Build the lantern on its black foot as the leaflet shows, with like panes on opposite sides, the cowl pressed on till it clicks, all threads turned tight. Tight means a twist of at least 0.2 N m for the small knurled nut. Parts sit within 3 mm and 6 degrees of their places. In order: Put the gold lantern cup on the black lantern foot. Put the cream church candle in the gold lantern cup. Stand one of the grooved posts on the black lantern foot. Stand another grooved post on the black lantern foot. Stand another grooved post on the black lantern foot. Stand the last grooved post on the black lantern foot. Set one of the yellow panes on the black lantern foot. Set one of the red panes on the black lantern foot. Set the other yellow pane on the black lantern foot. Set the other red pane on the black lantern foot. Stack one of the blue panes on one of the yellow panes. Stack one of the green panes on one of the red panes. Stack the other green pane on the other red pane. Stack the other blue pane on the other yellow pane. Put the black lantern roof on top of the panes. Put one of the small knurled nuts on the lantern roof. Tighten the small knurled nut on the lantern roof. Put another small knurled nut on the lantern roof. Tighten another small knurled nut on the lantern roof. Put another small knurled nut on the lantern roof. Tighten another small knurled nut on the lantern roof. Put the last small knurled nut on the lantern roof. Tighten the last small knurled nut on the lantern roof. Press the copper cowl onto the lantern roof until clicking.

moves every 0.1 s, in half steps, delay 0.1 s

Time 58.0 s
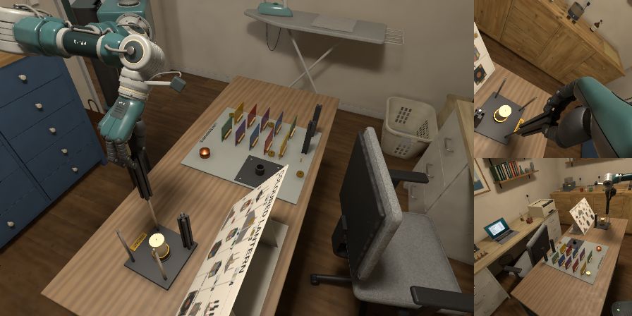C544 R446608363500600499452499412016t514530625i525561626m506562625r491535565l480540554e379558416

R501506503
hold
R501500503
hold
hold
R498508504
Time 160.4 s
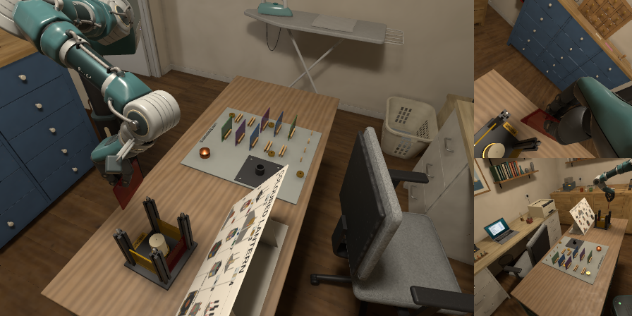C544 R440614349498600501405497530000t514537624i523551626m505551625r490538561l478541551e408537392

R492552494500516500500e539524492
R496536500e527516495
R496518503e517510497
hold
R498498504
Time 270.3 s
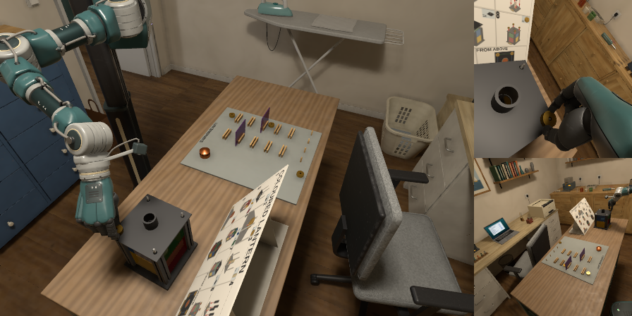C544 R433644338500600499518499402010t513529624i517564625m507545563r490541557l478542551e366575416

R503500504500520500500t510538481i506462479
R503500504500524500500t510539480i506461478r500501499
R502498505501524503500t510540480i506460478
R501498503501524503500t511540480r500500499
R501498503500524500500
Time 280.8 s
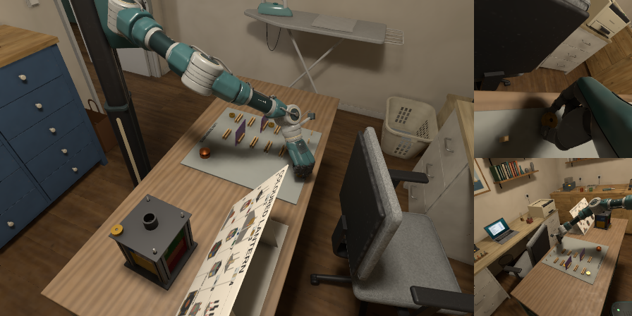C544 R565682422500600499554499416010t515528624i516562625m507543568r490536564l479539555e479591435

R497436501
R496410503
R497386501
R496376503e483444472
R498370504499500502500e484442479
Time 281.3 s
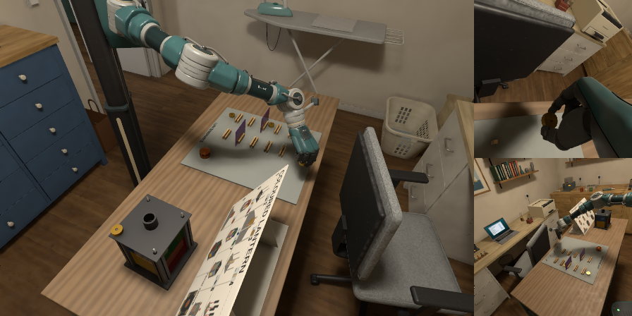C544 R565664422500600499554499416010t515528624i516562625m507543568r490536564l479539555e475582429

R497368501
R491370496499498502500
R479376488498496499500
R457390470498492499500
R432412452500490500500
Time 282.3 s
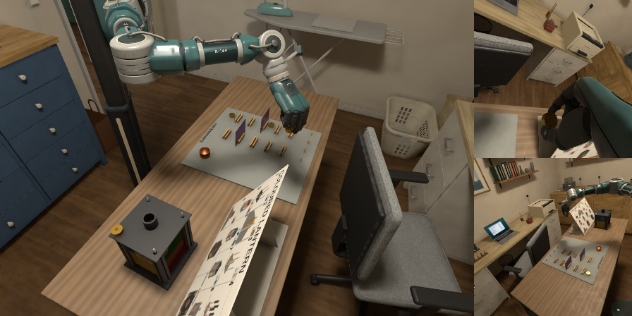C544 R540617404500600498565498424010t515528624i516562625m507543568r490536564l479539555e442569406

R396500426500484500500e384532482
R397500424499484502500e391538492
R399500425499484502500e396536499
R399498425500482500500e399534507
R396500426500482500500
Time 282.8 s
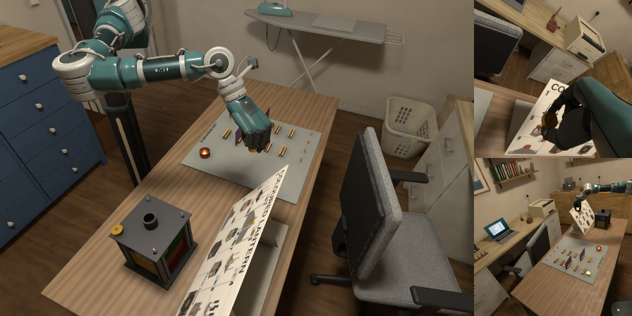C544 R513618383500600498576498435010t515528624i516562625m507543568r490536564l479539555e411577402

R396498426500484500500
R399500425499484502500
R399500425499482502500e439524520
R402504426500482500500e451524519
R413526436500486500500e461520517
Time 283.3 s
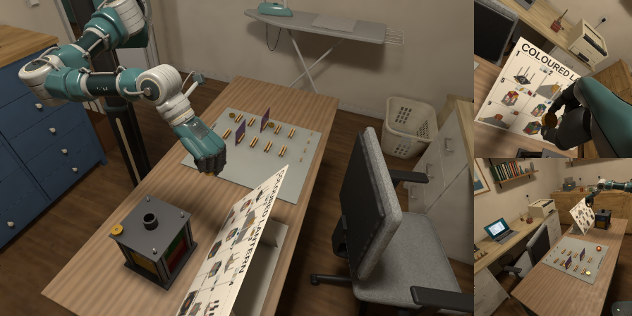C544 R486618363500600498585499448010t515528624i516562625m507543568r490536564l479539555e389584406

R428552447497488501500e471520515
R457574468e486526511
R484580488
R500564500500498500500
R503540504
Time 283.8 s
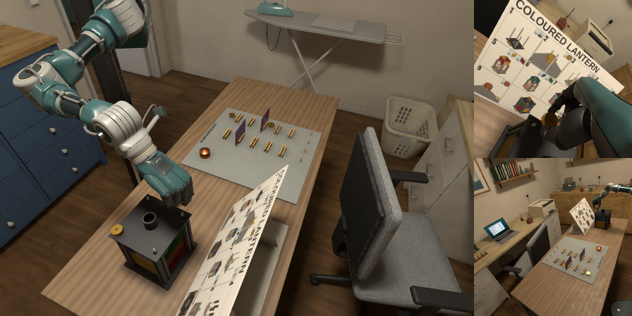C544 R470633351500600497589498455010t515528624i516562625m507543568r490536564l479539555e381590410

R500518504
hold
hold
R501498503
hold
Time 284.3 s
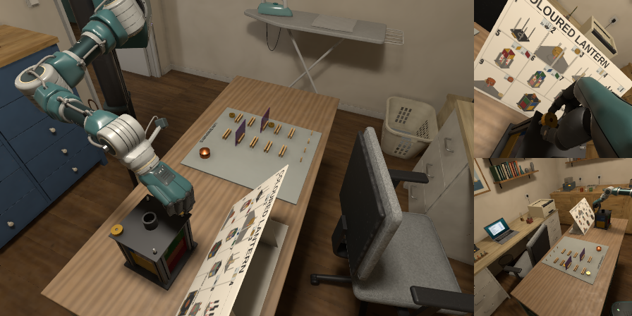C544 R470639351501600497590498456010t515528624i516562625m507543568r490536564l479539555e381591411

hold
R503500504
R505500504
hold
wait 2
R500502504497502501500
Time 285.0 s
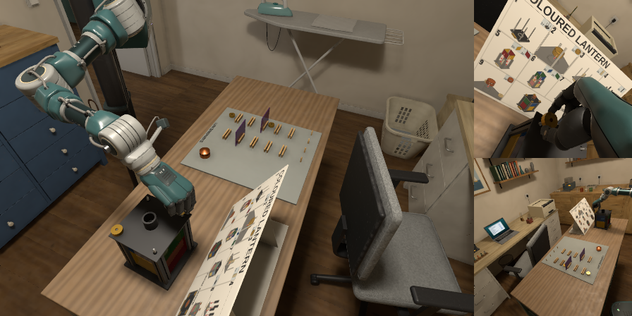C544 R471639351501600498590498456010t515528624i516562625m507543568r490536564l479539555e382591410

R502506505496502500500
R500508504
R500510504
R501510503
R501510503
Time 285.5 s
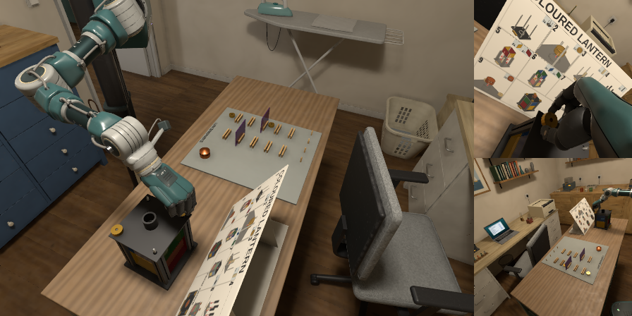C544 R471641351500600496589498455010t515528624i516562625m507543568r490536564l479539555e381591411

R501508503
R501508503
hold
hold
hold
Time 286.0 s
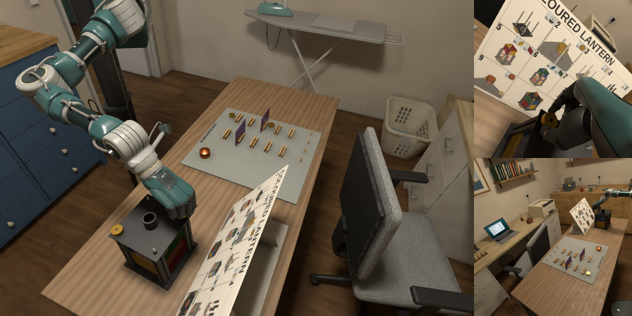C544 R471643351500600496589498455010t515528624i516562626m507543568r490536564l479539555e381592411

Rt501509498i501491498r500499501
R501498503t500501500i500499500r500500501
R501496503t500499500i500501500r500501500
Rt500498500i500501500r500501499
Rt500498500i500502500
Rt500498500i500503500
Rt500496500i500506500m500500502r500501501l500500502
Rt500497500r500502500l500500503
Rt500499500l500500504
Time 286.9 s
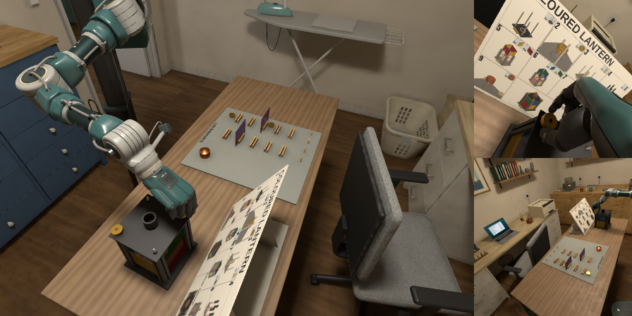C544 R471643351500600496589498455017t515523625i516566626m507543568r491536564l479539555e381591411

Rt500501500m500500502r500502500l500500502
R501500503m500499503r500498500l500500501
hold
hold
Rr500498501
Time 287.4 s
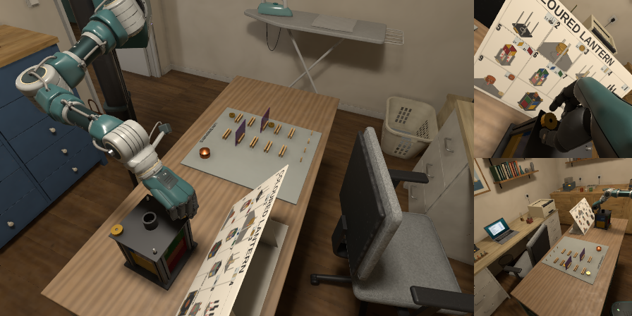C544 R471643351500600496589498455018t515523625i516570626m507542572r491536564l479539559e381592411

hold
Rr500498501
Rr500498501
Rr500499501
Rr500499501
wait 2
R502500501502502501500
R504502500504502502500
R507502499504502502500
R509500500504500502500
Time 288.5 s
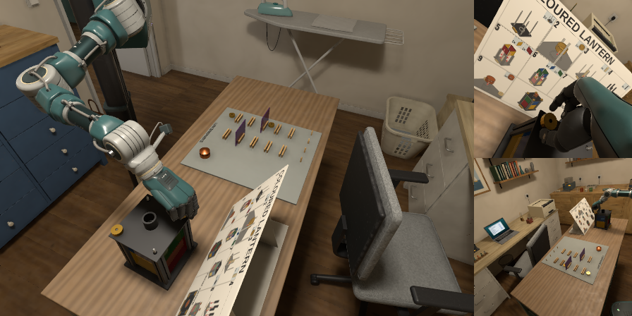C544 R471643351500600497589499454018t515523625i516570626m507542573r491533567l479539559e382591410

R514500507
R520500514502498501500i499500499
R526500515501496498500e518506495
R532498507500494500500e525506494
R531498495500494500500
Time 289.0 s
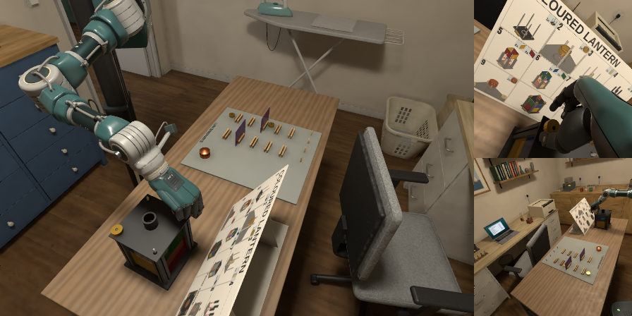C544 R474644352499600500589500455023t514518625i515570625m507542573r491533567l479539559e385591409

R525498485t500506499
R513498477498496499500
R502498472498494499500
R490498475
R479500479500496500500
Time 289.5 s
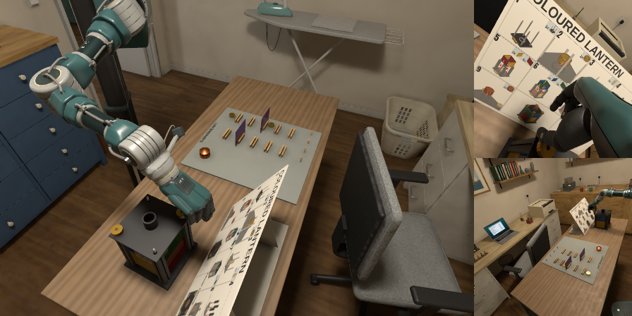C544 R480643348499600499591500460017t520524624i515570625m507542573r491533567l479539559e392591407

R470502488500494500500
R465502499
R464502511499496502500
R467502522499496502500
R481500531500494500500
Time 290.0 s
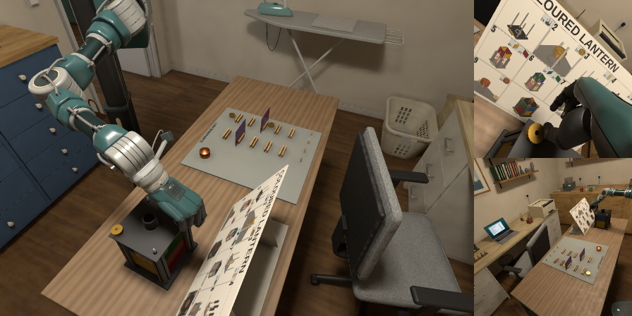C544 R475643345499600499593500463008t513533622i515570625m507542573r491533567l479539559e390591408

R492500536
R508500535500496500500
R519500529500496500500
R527500517500494500500
R530498508500494500500
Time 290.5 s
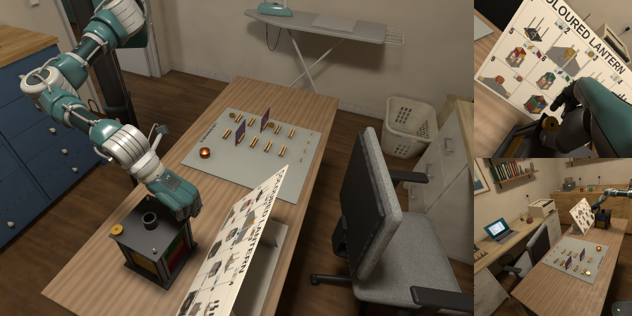C544 R473644352499600499594500466021t513520625i515570625m507542573r491533567l479539559e385592409

R530498497
R526498488500496500500
R518498480498494499500
R508498475
R493500472498496499500
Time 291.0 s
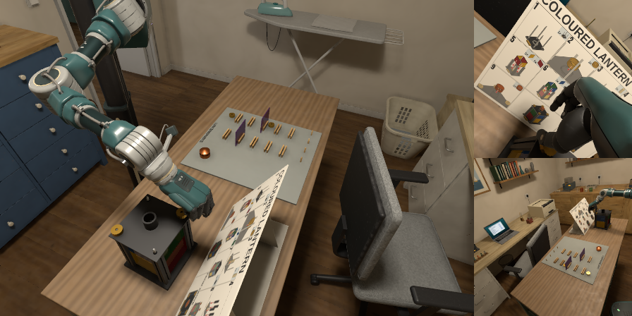C544 R481643350499600499596500471019t520522624i515570625m507542573r491533567l479539559e393591407

R480500477500494500500
R471500486e504512502
R467502495500496500500
R465502508500496500500
R467502518499494502500
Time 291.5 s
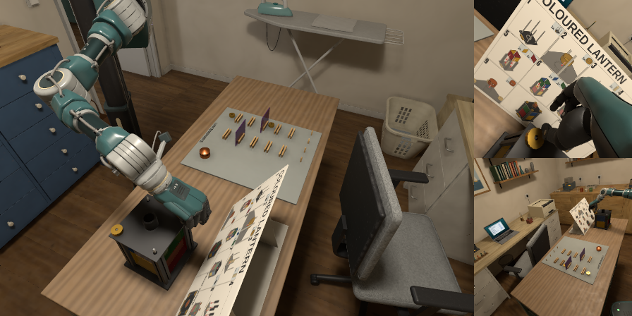C544 R477643346500600499597500474010t515531623i515570625m507542573r491533567l479539559e393592407

R474502527
R485500535500496500500
R501500536500496500500
R514500531500496500500
R525500523502496501500
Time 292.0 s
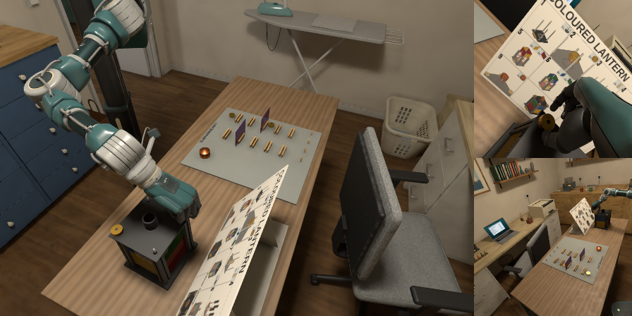C544 R472643351499600499598500478020t511521624i515570625m507542573r491533567l479539559e387593409

R530498512500494500500
R531498499
R528500491500496500500
R520500481500496500500
R510498474500494500500
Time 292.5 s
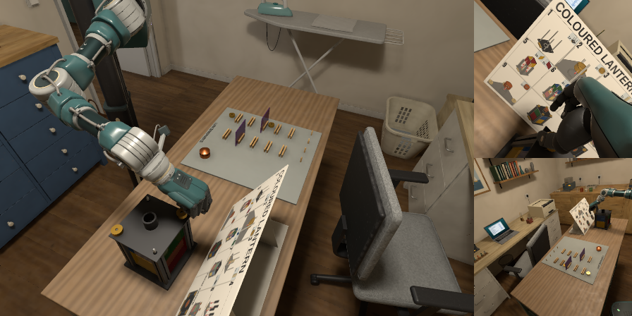C544 R479644353499600499598501482023t518518625i515570625m507542573r491533567l479539559e392592407

R497498474
R484500477498496499500
R475500483498494499500
R469500492500494500500
R465502503500496500500
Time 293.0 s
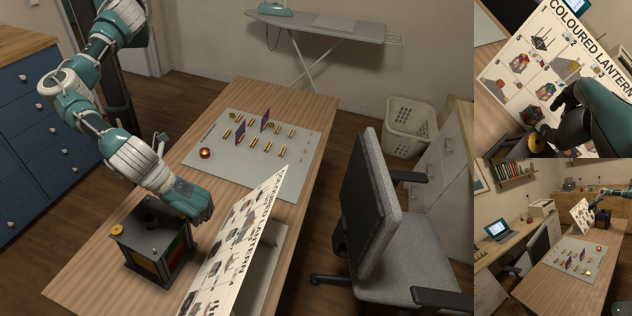C544 R479643347499600499599500487012t517529623i515570625m507542573r491533567l479539559e396591406

R466502515500496500500
R473502525500496500500
R482500533500496500500
R496498536500496500500
R510498534500496500500
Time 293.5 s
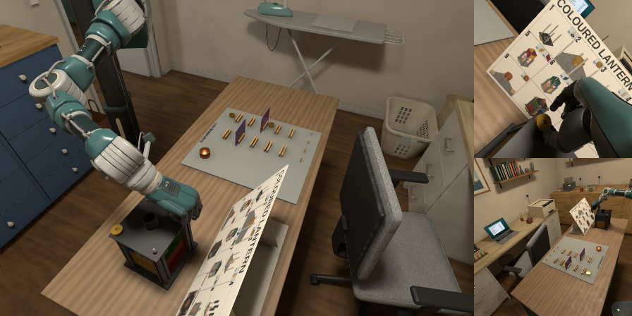C544 R472644349500600499600500490018t510523624i515570625m507542573r491533567l479539559e390593408

R521500526502496501500
R528500516502494501500e525504494
R531500504500494500500
R529500494
R523498484500496500500
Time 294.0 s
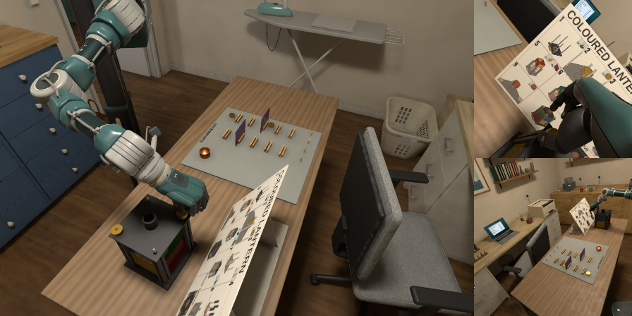C544 R477644355499600500600501495023t517518625i515570625m507542573r491533567l479539559e392593408

R514498476500496500500
R502498472498494499500
R488500474498494499500
R477500482
R469502490500496500500
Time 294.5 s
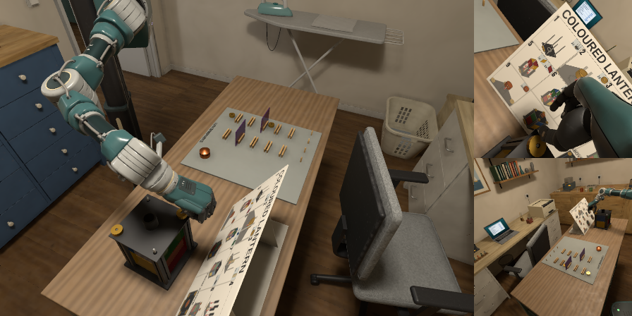C544 R481643349500600499600500499014t518527624i515570625m507542573r491533567l479539559e399592406

R466502501499494502500
R466502510
R470502521500496500500
R475500528500496500500
R478500523
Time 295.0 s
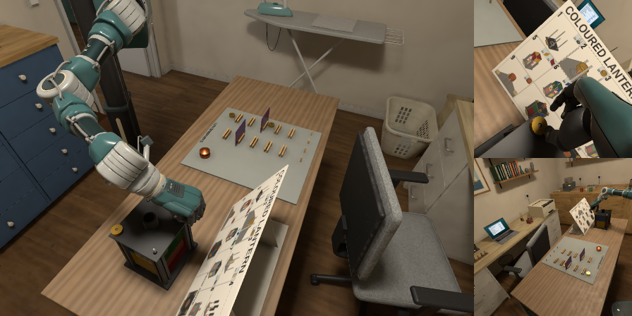C544 R474644348500600499600500503013t509528623i515570625m507542573r491533567l479539559e395593407

R481500511
R489502504
hold
hold
hold
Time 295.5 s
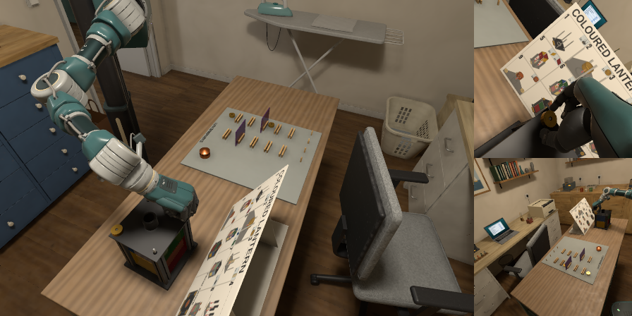C544 R470644351500600499600501504018t515523624i515570625m507542573r491533567l479539559e391594408

R505496504
R508496506502500501500
R511496505
R510496507
R510498516
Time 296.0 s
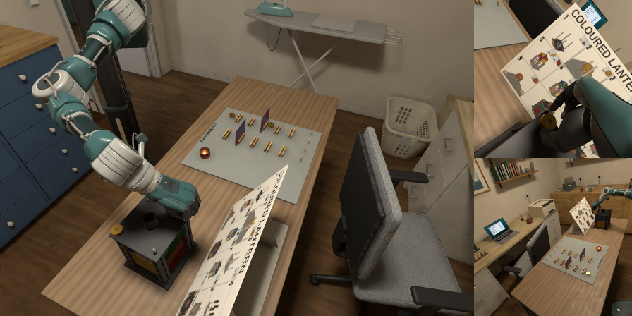C544 R472644351499600500600501504019t515522624i515570625m507542573r491533567l479539559e392593407

R512498526
R521498526
R529498518
R533498505
R532498493499498497500
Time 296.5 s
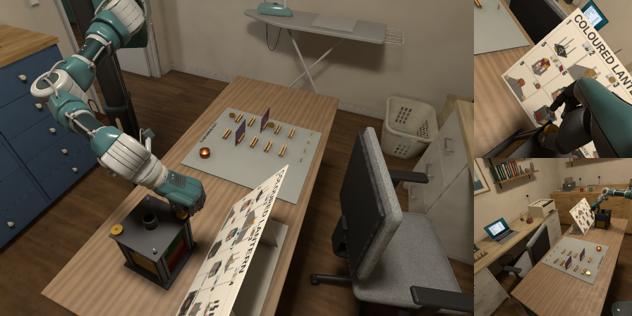C544 R475644355499600500600501504024t515517625i515570625m507542573r491533567l479539559e392593407

R523498480
R513500473
R499500471
R487502472
R492500476
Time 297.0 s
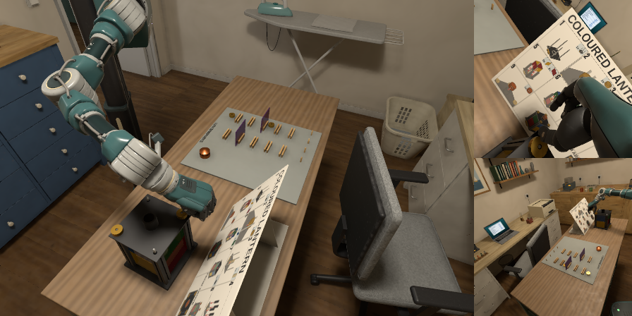C544 R481643350500600500600500504015t518526624i515570625m507542573r491533567l479539559e400591405

R499500479
R489496486
R469496494
R456498508
R457498519e467518509
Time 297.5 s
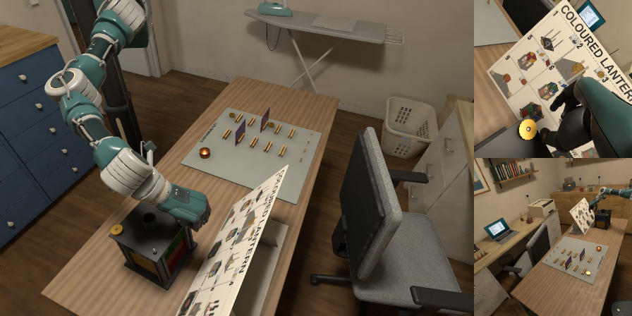C544 R477644344500600499600500504018t515524624i515570625m507542573r491533567l479539559e401591405

R469500532
R484502537
R494500526
R499500511
hold
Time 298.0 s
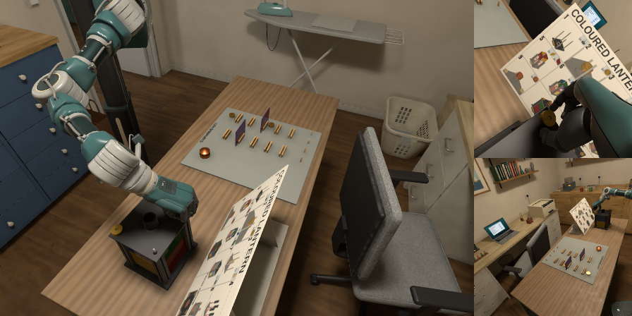C544 R470644351500600499600500504018t515523624i515570625m507542573r491533567l479539559e391594408

hold
R500498504499498502500t500502500i500499500m499501502r499507499l500500501
Rt500504500i500496500
R500496504500498500500
Rt500504500i500496500
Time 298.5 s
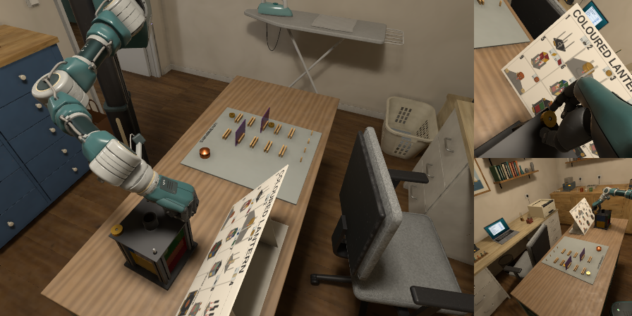C544 R470644351499600499600501505016t515525624i515569625m506543574r490538566l479539559e392594408

Rt500504500i500496500
R501500503t500504500i500496500
Rt500499500i500496500
R501498503t500506498i501494498m500500499
Rt501514496i502488496m500500497r500501498l500500497
R498500504500502500500t502521493i503482493r500500497l501500497
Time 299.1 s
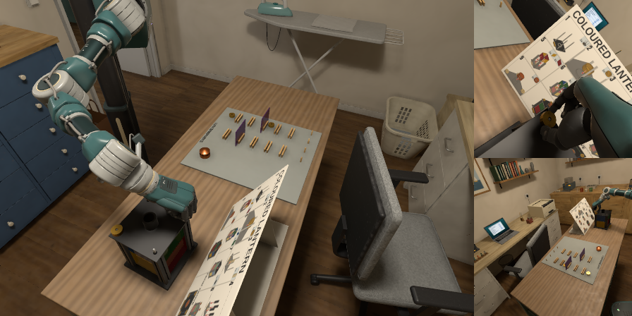C544 R470644351500600499600500506011t515528624i515564625m506543574r490540566l479539559e392594408

R498500504500510500500m500500497
R498500504500520500500m500500497r500500497l501501498
R500498504500530500500i502483494m500500497r500500497l501501498
R500498504500540500500t503519494m500500497l500500498
R501498503500548500500m500500497r500500497l500500498
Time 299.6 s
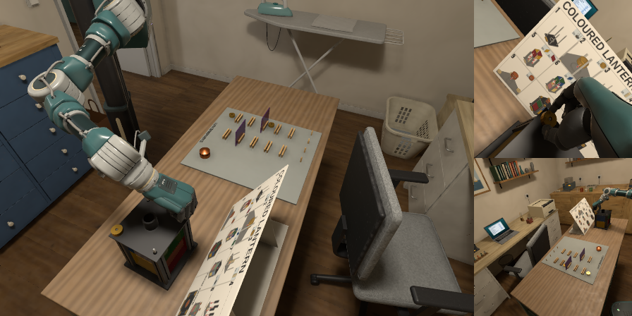C544 R470644351499600500599501489009t514529624i515564625m506543569r490540561l479540555e389594409

R499498502500554500500
R499498502500556500500m500500497r500501497l500501498e483488503
R498498504500558500500
R500500504500558500500t505519494m500500497r500501498l500501498
R501500503498554499500e501494498
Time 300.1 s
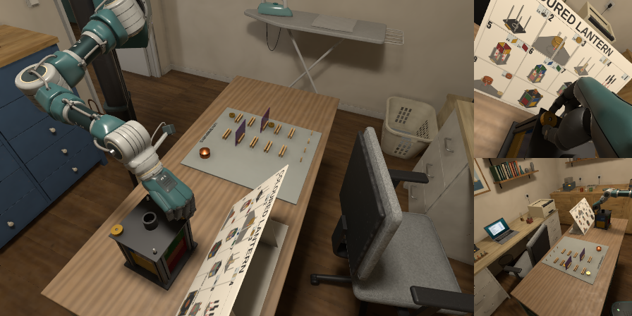C544 R470644351499600500582501443009t513529624i515564625m506543565r490540558l478541552e382590410

R499498502500544500500
R499498502500532500500m500501499r500501499
R501500503499526502500
R500498504499524502500
R498498504500520500500t507519494i503483495m500501500r500502499
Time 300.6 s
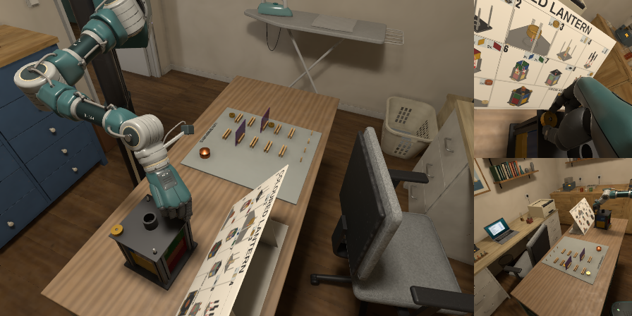C544 R470644351499600500559500419010t513529624i515564625m506544563r490541556l478541551e382589410

R499500502500516500500
R499498502500510500500
hold
hold
R498500504500510500500t508524492i502479492
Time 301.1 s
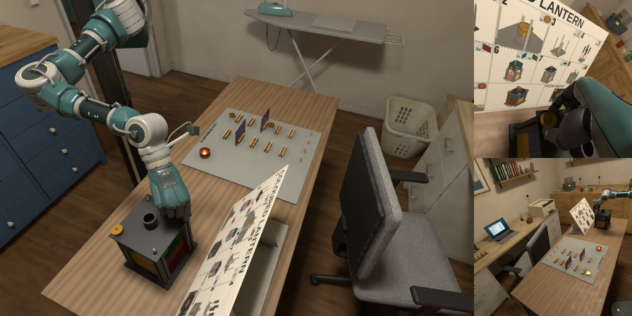C544 R470644351499600500551500414010t513529624i516564625m506545563r490543556l478541551e383589409

R498500504500520500500t510537483i506467483r499500501
R500500504500524500500t511541479i507463479
R499498502499524502500t511542478i509462479e518508495
R499498502500524500500i508462479r500500499
R500500504500526500500t511542478
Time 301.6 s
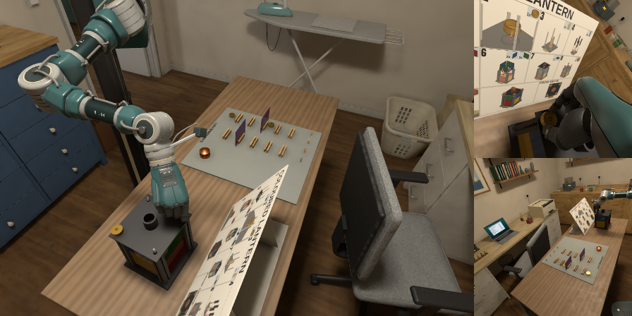C544 R470644351499600500535500406009t513530624i515563625m506545563r489543557l478541551e385589409

R500500504500526500500
R499500502502524501500
R499498502502524501500
R498498504499524502500
R498500504499524502500t515542478
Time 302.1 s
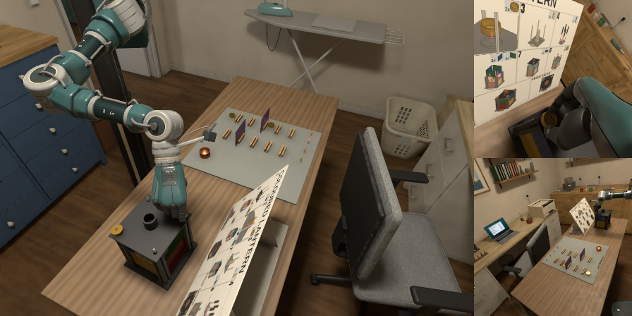C544 R470644351499600501514501401009t511531623i517563625m506545563r490543556l478541551e388589408

R498500504500526500500
R498498504500526500500
R498498504500524500500
R498500504500524500500
R498500504500524500500t517542477i507462479
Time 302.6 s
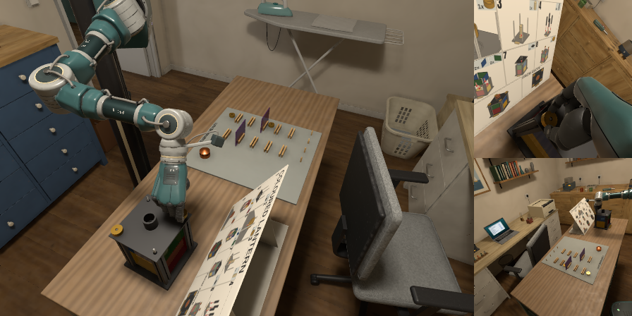C544 R470644351499600500490500400009t510531623i517563625m506545563r490543556l478541551e394588406

R498498504502526501500e528498493
R500498504502526501500
R500500504500526500500
R500498504499524502500
R498498504500524500500
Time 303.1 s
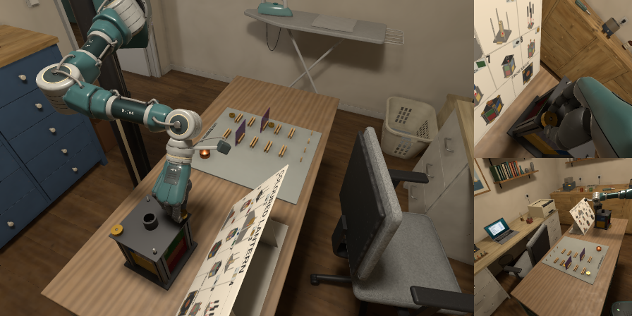C544 R470644351499600500471500404009t511531623i516564625m506545563r490543556l478541551e398587405

R500500504500526500500t517542477
R500500504500526500500
R500498504502526501500
R500498504502526501500t519542477i508462480e530498497
R500498504500524500500
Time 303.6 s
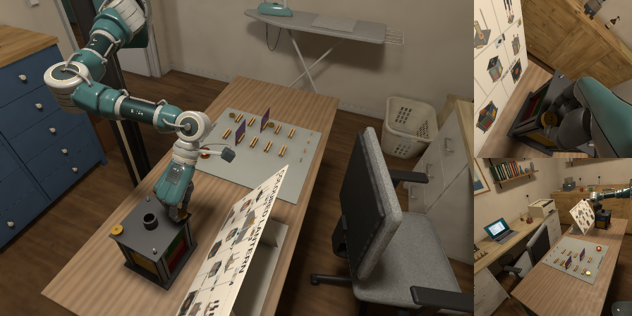C544 R470644351499600501451500413009t511531623i516564625m506545563r490543556l478541551e404585403

R500498504500518500500
R498500504500512500500
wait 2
R500498504t515533486i505470487
R500496504t506512497i501489497
Rt500499500i500501500
R500494504t500499500i499501500
